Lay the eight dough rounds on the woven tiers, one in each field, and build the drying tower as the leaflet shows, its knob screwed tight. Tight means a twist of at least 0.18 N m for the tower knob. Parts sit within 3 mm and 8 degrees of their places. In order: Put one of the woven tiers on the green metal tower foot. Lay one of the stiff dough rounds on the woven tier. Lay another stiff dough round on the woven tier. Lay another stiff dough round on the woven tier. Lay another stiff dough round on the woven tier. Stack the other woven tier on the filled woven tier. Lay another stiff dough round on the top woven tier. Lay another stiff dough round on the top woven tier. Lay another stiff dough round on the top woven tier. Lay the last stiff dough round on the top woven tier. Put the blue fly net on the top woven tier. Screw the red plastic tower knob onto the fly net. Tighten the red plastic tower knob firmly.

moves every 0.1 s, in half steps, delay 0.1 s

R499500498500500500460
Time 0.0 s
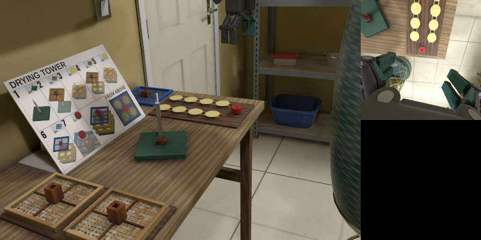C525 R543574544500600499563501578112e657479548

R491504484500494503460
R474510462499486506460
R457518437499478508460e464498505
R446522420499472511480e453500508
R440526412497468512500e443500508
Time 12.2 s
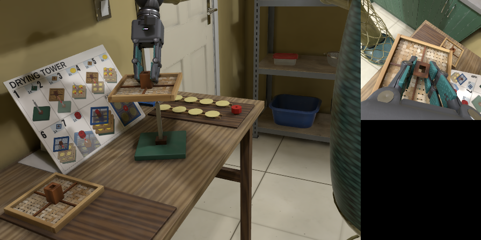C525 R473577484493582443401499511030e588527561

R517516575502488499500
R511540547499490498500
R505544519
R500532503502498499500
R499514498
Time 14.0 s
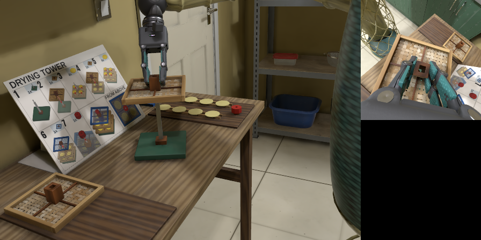C525 R476586497498582442400500503030e593533564

R499510498e498514501
R499510498e498514501
R500510500
R500508500
hold
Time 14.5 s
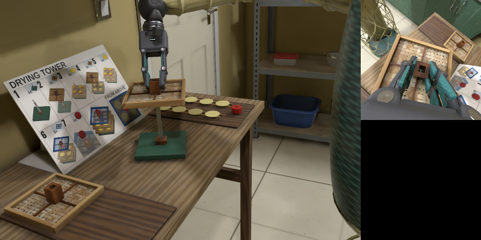C525 R476589497498582442400500503030e592535564

hold
hold
R502510499
R502520499
R500526497
R500526497
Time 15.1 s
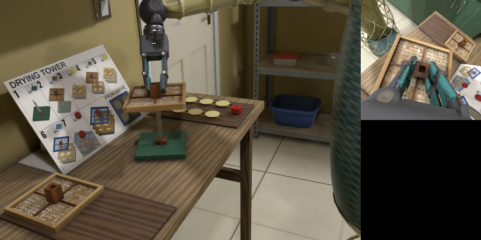C525 R476592497498582442400500503030e592536564

R502538499
R500550500
R500562500e496530501
R500568500e496538501
R502572499e492536499
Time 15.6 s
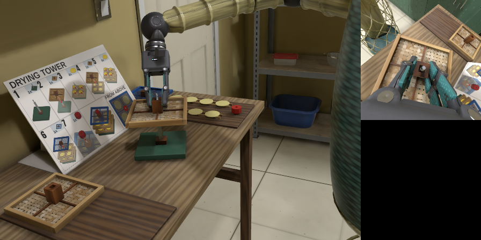C525 R476605497498582442400500503030e592541564

R502570499e492536499
R502564499e494534499
R502554499e490524497
R502540499502500499500e493516498
R502524499502500499520e493510498
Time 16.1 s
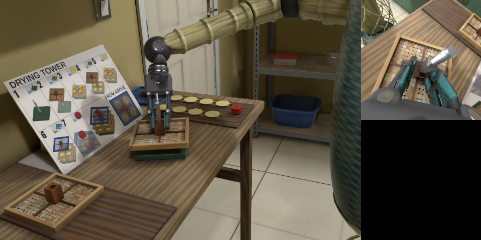C525 R476622497498582442400500503030e590550564

Re497506502
hold
R497500500
hold
hold
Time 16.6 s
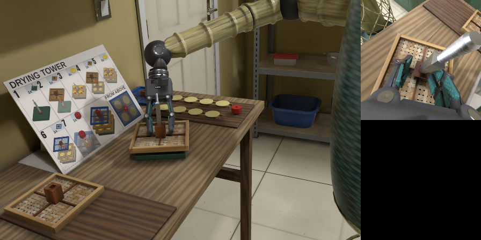C525 R476625497498582443400500503050e590552564

hold
R500482500
R501464504
R502452532
R503452560500498500516
R509468584503490500500e523492507
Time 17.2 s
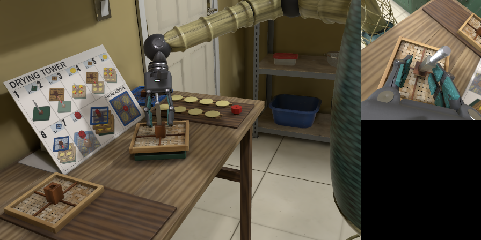C525 R476619500498582443400500503050e591548564

R517490591506482501500e516500505
R521506593510474503500e510498503
R527512591514468502500e507496502
R528514587515466503500e506496501
R531518587515466503500e504496502
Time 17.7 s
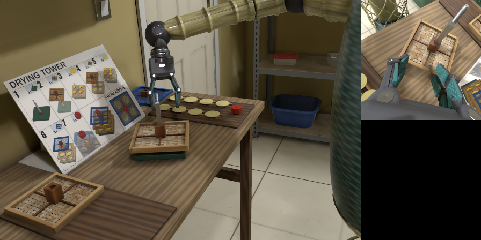C525 R481615523506586449401498485066e595547566

R533524586514464502500e508498501
R530518588515464503500e507492502
R530526582515466503500e507500502
R528526577515468503500e507498502
R523536556511474501500
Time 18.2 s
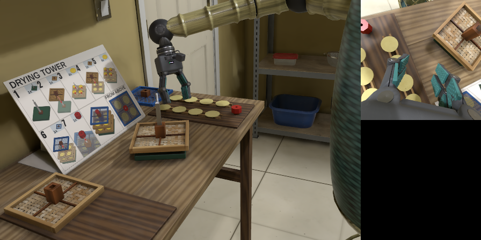C525 R488620547516592463411497455066e598546567

R513532533508482501500
R505524514506490501500
R501510502
R499502498
hold
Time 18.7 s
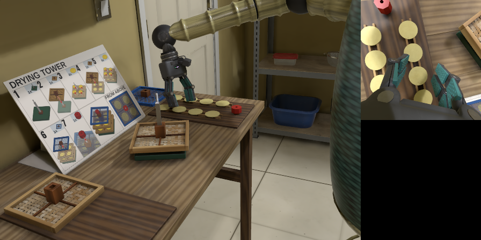C525 R492627555519594471418499443066e598547567

hold
hold
hold
R497512500
R494522499502500499500
R497526500
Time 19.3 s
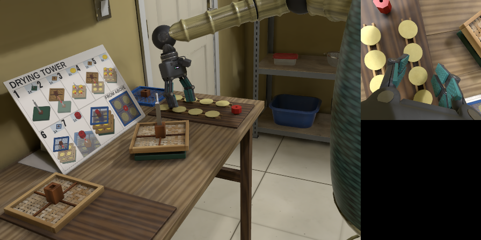C525 R491628555519594471418499443066e598547567

R498520501
R500512500
hold
hold
R500500497500500500483
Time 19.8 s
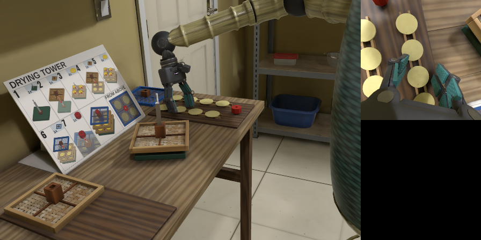C525 R491633555520594472418500443066e596549566

hold
hold
R500498500
hold
hold
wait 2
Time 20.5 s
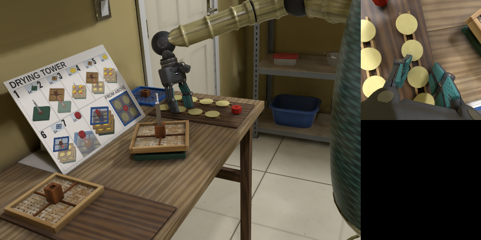C525 R491633555520594472418500443052e596549566

hold
hold
hold
hold
R499482498e504502502
R498464494500498500500
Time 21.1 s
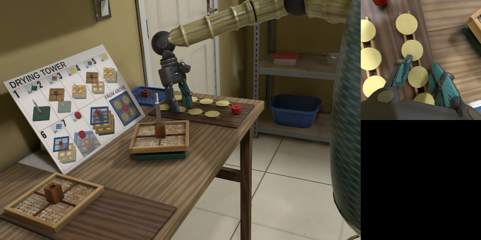C525 R491633555520594472418500443049e596549566

R486450468500496500500
R469448440500492500500
R458454419500490500500e459480486
R454462407500490500500e451484482
R454470404500490500500e447490480
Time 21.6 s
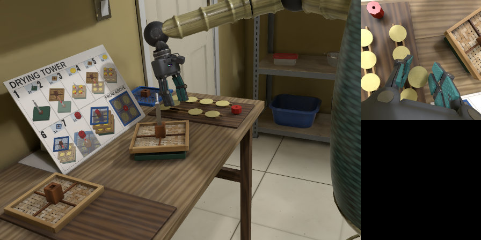C525 R485621544521594473421500439049e592544565

R453470402500490500500e445486477
R453476400498490501500e443490475
R455484398498492501500e441492472
R461496404500494500500e447498473
R469512410e451510475
